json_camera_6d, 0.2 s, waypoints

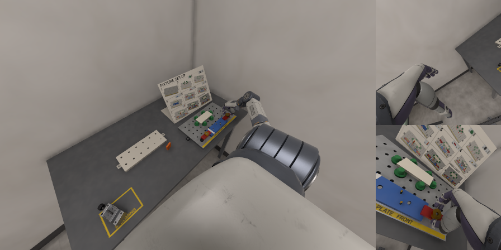R 290 -79 923, 1 64 77, -66 -57 49, 32, tips 15 23 124, 24 70 125, 7 70 125, -10 40 65, -21 39 58. L -561 334 29, 0 64 77, 71 54 -45, 96, tips 15 12 123, 21 -106 124, 4 -106 125, -13 -107 122, -28 -104 102. Base. Head -45 50. Camera 721, 0 -64 -77
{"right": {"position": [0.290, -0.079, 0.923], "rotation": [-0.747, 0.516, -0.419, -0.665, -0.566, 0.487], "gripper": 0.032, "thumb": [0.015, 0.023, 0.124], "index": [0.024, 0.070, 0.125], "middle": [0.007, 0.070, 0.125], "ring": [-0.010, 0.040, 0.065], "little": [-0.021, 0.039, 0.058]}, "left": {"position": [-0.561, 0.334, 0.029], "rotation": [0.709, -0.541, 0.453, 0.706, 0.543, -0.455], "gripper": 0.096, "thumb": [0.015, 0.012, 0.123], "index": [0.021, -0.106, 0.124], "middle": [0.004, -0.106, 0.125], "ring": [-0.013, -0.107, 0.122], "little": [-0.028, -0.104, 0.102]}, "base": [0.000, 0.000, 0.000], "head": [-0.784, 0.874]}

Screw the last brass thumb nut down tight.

{"right": {"position": [0.290, -0.082, 0.923], "rotation": [-0.412, 0.697, -0.587, -0.911, -0.310, 0.271], "gripper": 0.024, "thumb": [0.015, 0.027, 0.124], "index": [0.024, 0.065, 0.125], "middle": [0.007, 0.065, 0.125], "ring": [-0.010, 0.040, 0.066], "little": [-0.021, 0.039, 0.060]}, "left": {"position": [-0.561, 0.334, 0.029], "rotation": [0.709, -0.541, 0.453, 0.706, 0.543, -0.456], "gripper": 0.096, "thumb": [0.015, 0.012, 0.123], "index": [0.021, -0.106, 0.124], "middle": [0.004, -0.106, 0.125], "ring": [-0.013, -0.107, 0.122], "little": [-0.028, -0.104, 0.102]}, "base": [0.000, 0.000, 0.000], "head": [-0.781, 0.874]}
